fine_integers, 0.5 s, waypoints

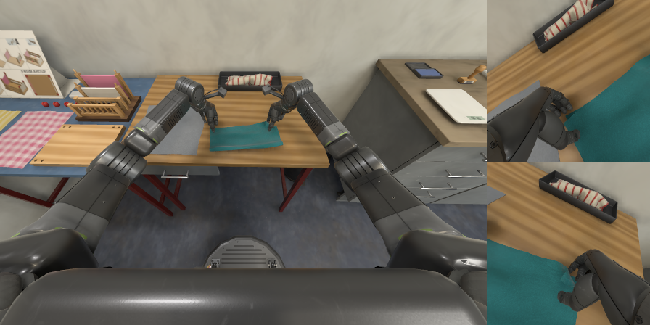R 632 -115 829, -23 26 -94, 97 0 -24, 25, tips 15 20 124, 15 76 126, 6 44 73, -10 40 65, -22 40 57. L 628 133 829, -24 -14 -96, -97 1 24, 42, tips 15 -18 124, 21 -74 125, 4 -75 126, -13 -75 122, -29 -75 110. Base. Head 0 54. Camera 90 0 1359, 54 0 -84, 0 -100 0
63170,-11494,82916,-20026,-19342,-221,2481,1523,1998,12446,1521,7572,12615,638,4385,7339,-1020,4028,6514,-2197,3996,5711,62802,13332,82934,20415,-20197,-1069,4190,1501,-1787,12438,2120,-7411,12546,391,-7542,12618,-1311,-7485,12201,-2869,-7454,10977,0,0,0,-2,9487

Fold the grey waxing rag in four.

63195,-11589,83330,-20018,-19336,-211,2778,1508,1736,12400,1541,7637,12505,636,4386,7394,-1030,4038,6557,-2096,3899,5959,62815,13522,83393,20413,-20195,-1064,4435,1528,-1677,12439,2097,-7651,12480,366,-7610,12583,-1321,-7632,12164,-2789,-7877,10914,8,11,1,7,9487
